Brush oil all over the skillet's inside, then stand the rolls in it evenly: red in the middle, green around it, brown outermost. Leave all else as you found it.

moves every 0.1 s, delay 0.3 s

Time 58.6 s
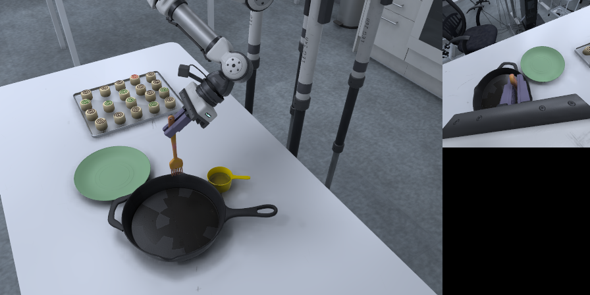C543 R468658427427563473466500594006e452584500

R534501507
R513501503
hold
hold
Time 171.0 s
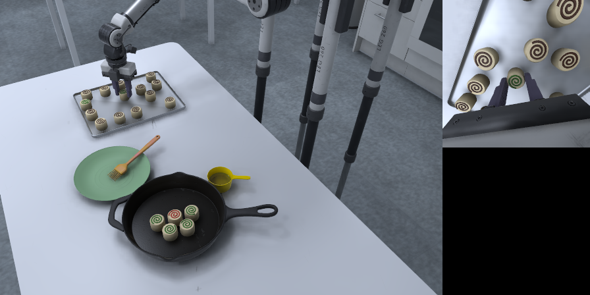C543 R410708538500600500597500476036e471612595

R501486500
R502472496
R505455488500499500500
R512454473500497500500
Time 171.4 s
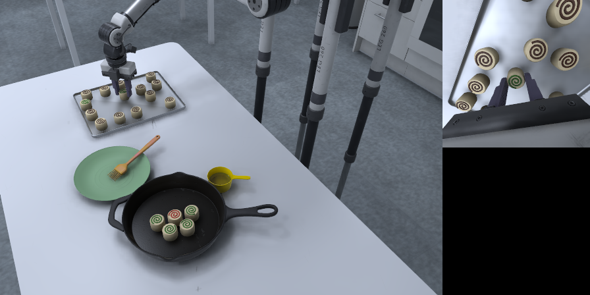C543 R410707538500600500597500476036e472612595

R522472455500496499500
R528491442500495499500
R530499437500494500500
R530499436500494500500
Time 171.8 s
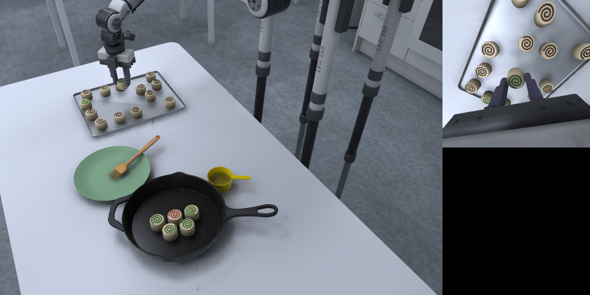C543 R413692534499600500597501477036e472603595

R530499436500494500500
R530500436500494500500e473506464
R531500437500494500500
R530500437500495499500
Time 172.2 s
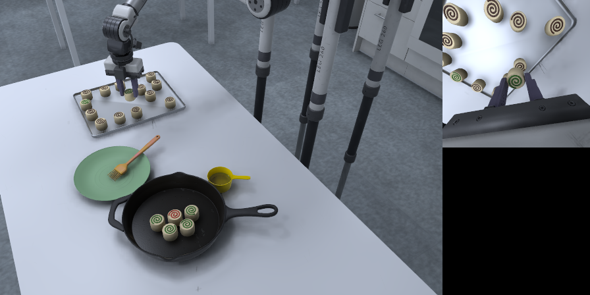C543 R424690509500600500599500485036e464600585

R530499437500495499500
R530499436499494500500
R530499436499494500500
R530499437499494500500
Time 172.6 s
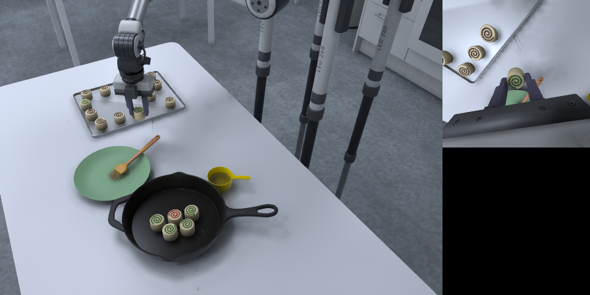C543 R437690484500600501600500493036e453602568

R530500437500494500500
R530500437500494500500
R530499437500494500500
R530499437499495500500
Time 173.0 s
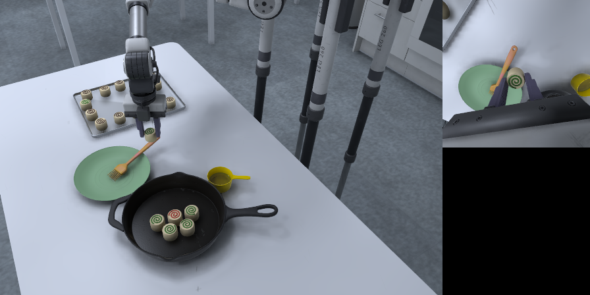C543 R449690458500600500600500501036e445605545

R530499437499494500500
R528505442499495500500
R524515450500496500500
R516520466500497500500
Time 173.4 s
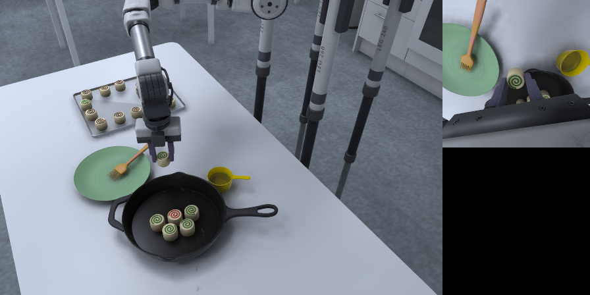C543 R461689433500600501600500509036e444607518

R507515484
R500508497
hold
hold
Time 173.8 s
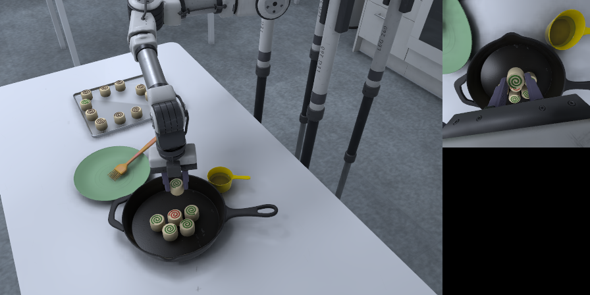C543 R471694412500600501599500515036e449612497

hold
R500509500
R500519500
R501526500
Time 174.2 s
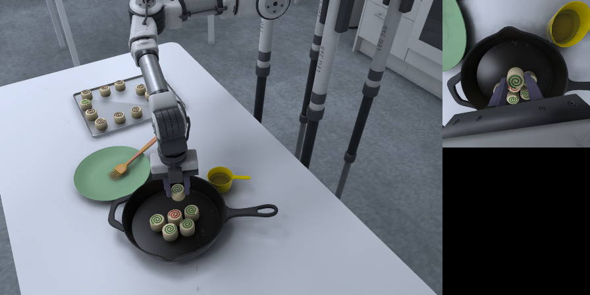C543 R471696412500600500599500516036e449613496

R500526500
R500521500
R500513500499500500500
R500506500
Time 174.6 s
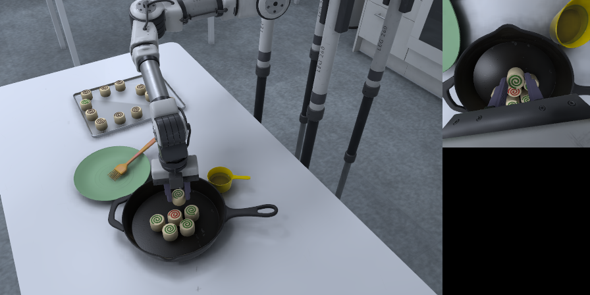C543 R471703411500600500599500516036e449617495

hold
hold
R500501500500500500508
hold
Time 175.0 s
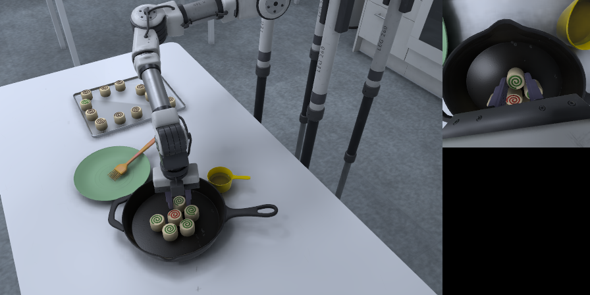C543 R471709412500600500599500516036e450620495

hold
hold
hold
hold
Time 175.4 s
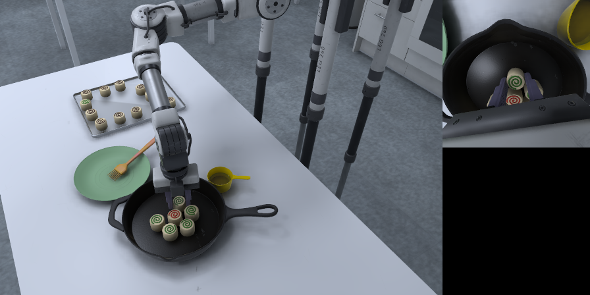C543 R471709412500600500599500516036e450620495

hold
hold
hold
hold
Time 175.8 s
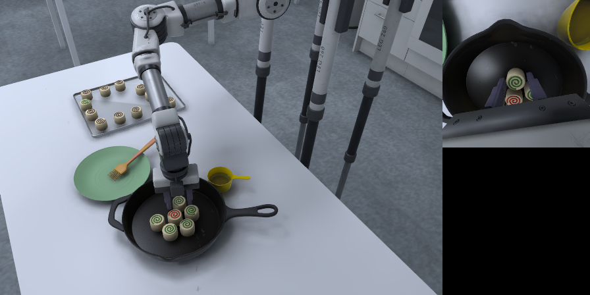C543 R471709412500600500599500516044e450620495

R500499500
R500498500
R500485501
R499465502e496484508
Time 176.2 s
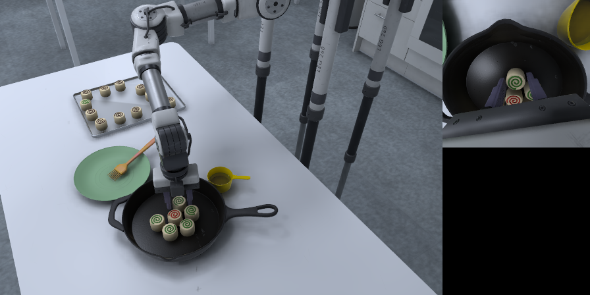C543 R471709412500600500599500516044e450620495

R491457512500499500500
R477467528500497500500
R464484543500496500500
R458495551501496500500
